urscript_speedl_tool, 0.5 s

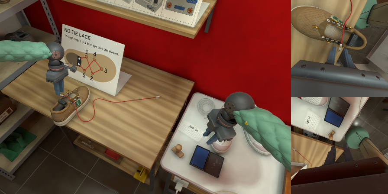R 241 732 371, -26 97 -5, 21 0 -98, 24. L -444 804 672, -9 93 -36, -27 -37 -89, 23. Base. Camera 928, -1 79 62, 100 1 0

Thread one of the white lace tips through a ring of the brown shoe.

speedl(in_tool([0.001, 0.000, 0.000, 0.00, 0.00, 0.00]), a=5) # right
rq_move(198) # right
speedl(in_tool([-0.003, -0.001, 0.000, 0.00, 0.00, 0.00]), a=5) # left
rq_move(202) # left
set_base([0.000, 0.000, 0.000])
